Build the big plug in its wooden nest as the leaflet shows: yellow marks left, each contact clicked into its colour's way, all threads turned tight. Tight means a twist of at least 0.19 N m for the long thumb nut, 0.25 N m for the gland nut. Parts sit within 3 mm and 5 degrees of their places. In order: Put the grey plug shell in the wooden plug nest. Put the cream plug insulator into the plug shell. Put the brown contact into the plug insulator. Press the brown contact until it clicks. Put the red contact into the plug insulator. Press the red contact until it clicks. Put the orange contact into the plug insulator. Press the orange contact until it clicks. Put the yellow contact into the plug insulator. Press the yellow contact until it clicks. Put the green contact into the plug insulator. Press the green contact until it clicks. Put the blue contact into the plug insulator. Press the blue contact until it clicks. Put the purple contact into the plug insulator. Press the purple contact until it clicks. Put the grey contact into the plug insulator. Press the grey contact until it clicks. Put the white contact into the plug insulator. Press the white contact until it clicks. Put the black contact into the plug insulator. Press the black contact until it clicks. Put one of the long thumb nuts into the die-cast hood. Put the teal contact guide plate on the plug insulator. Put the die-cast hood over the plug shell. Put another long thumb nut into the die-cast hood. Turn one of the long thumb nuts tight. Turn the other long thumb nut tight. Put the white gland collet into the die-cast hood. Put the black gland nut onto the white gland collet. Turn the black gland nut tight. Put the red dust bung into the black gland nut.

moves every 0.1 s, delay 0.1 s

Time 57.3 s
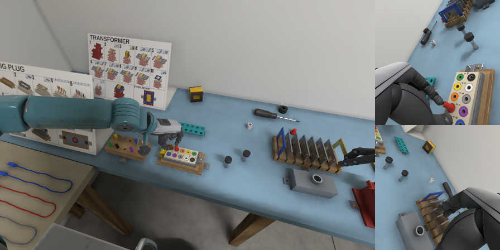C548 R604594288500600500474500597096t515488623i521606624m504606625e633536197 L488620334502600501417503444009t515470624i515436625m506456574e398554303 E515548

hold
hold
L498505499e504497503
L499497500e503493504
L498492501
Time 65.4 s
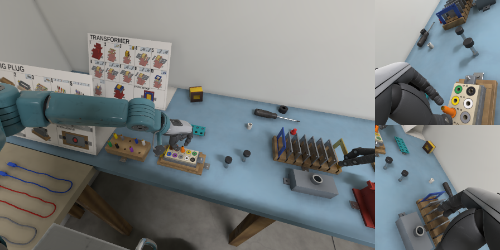C548 R604594288500600500474500597096t515488623i521606624m504606625e633536197 L494620333500600500418500443009t515470624i515436626m506455573e405554307 E515548

L492504495
L496511497m500501501
L496513498i500501500
L496514498
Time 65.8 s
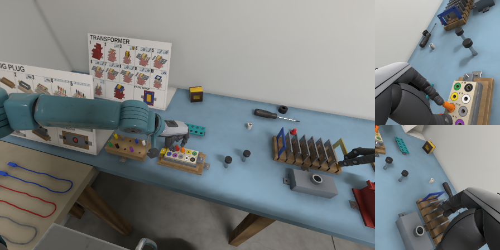C548 R604594288500600500474500597096t515488623i521606624m504606625e633536197 L493620332502600502418503443009t515470624i515435626m506457574e402554305 E515548

L496513498498500502500
Li500501500
hold
L496511498
L498504499i500501500
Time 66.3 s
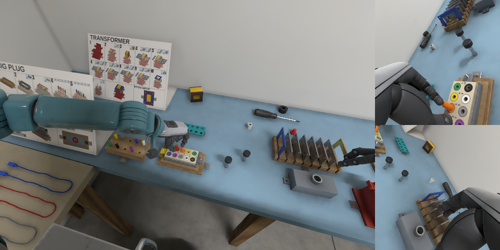C548 R604594288500600500474500597096t515488623i521606624m504606625e633536197 L493620332503600502418503443009t515470624i515435625m506457574e402554305 E515548

L499496500
L498491502
L494489503
L481494506
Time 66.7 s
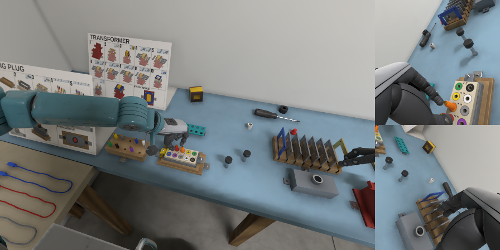C548 R604594287501600500474500597096t515488623i521606624m504606625e633536197 L491617333500600500418501443008t515470624i515436625m506457574e401552305 E515548

L466499511
L455502515e472486480
L450502516
L449501516
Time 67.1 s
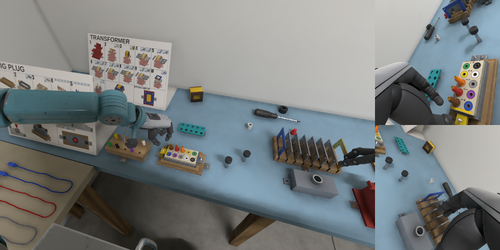C548 R604594288501600500474500597096t515488623i521606624m504606625e633536197 L474617338500600500418501443008t515470624i515436625m506457574e390548297 E515548

L449502517
L449502517
L449502517
L449502516
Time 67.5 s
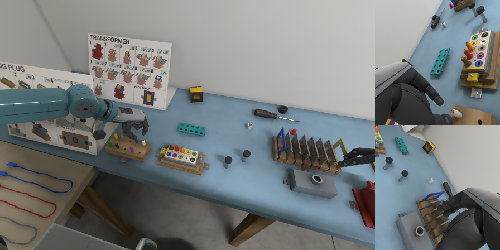C548 R604594288500600500474500597096t515488623i521606624m504606625e633536197 L452618345501600500418501443008t515470624i515436625m506457574e382544288 E515548

L450503516
L454505515
L461508512
L477516507
